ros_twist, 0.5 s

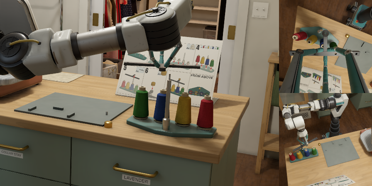R 466 -492 1123, 2 1 -100, 20 98 1, 18, tips 0 -14 198, 11 6 199, -17 10 200. Base. Camera -1027 -906 1414, 92 30 -25, 32 -94 6

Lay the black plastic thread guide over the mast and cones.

twist: {linear: {x: 0.010, y: -0.066, z: -0.003}, angular: {x: 0.01, y: 0.00, z: -0.48}}
gripper: {position: 0.003}
thumb: {thumb_x: 0.000, thumb_y: 0.000, thumb_z: 0.000}
index: {index_x: 0.000, index_y: 0.000, index_z: 0.000}
middle: {middle_x: 0.000, middle_y: 0.000, middle_z: 0.000}
cmd_vel: {linear: {x: 0.000, y: 0.000}, angular: {z: 0.000}}
